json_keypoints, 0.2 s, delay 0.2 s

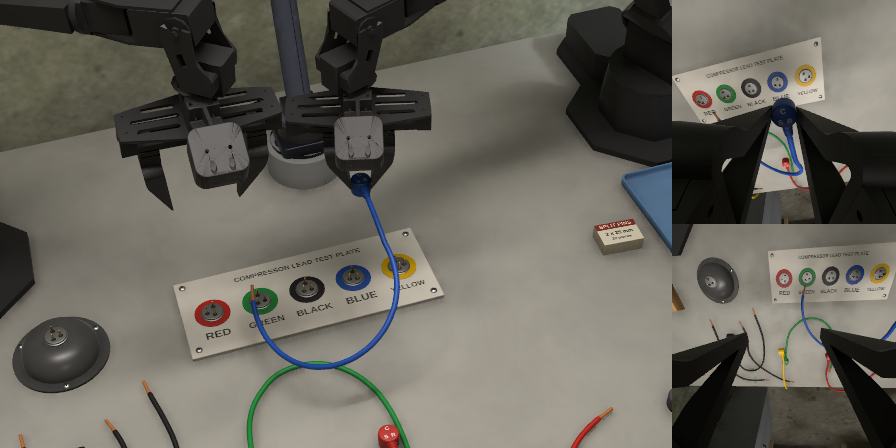R 284 -165 241, -2 -5 -100, -2 100 -5, 66. L 227 10 159, 2 -1 -100, 28 96 0, 21. Camera 1110 -243 970, -70 18 -69, 29 96 -5
{"right": {"points": [286.5, -158.3, 360.9, 285.1, -207.5, 243.3, 283.7, -121.6, 238.8]}, "left": {"points": [224.7, 11.4, 279.1, 233.0, 30.0, 159.1, 221.6, -9.2, 159.2]}}

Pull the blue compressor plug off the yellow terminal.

{"right": {"points": [286.6, -158.1, 360.8, 285.2, -207.3, 243.2, 283.9, -121.4, 238.7]}, "left": {"points": [224.2, -3.3, 220.3, 233.8, 8.6, 100.3, 220.7, -19.3, 100.4]}}
